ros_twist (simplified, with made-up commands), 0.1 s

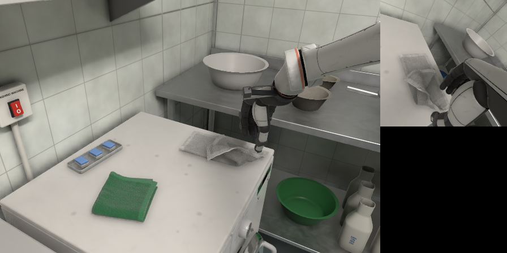R 661 31 98, 2 0 -100, 100 1 2, 60, tips 21 25 176, 30 107 178, 5 107 178, -18 108 172, -39 111 155. Camera -22 363 546, 85 -18 -49, -19 -98 2

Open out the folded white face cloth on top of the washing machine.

twist: {linear: {x: 0.026, y: 0.094, z: -0.003}, angular: {x: -0.02, y: -0.11, z: -0.48}}
gripper: {position: 0.060}
thumb: {thumb_x: 0.000, thumb_y: 0.000, thumb_z: 0.000}
index: {index_x: 0.000, index_y: 0.000, index_z: 0.000}
middle: {middle_x: 0.000, middle_y: 0.000, middle_z: 0.000}
ring: {ring_x: 0.000, ring_y: 0.000, ring_z: 0.000}
little: {little_x: 0.000, little_y: 0.000, little_z: 0.000}
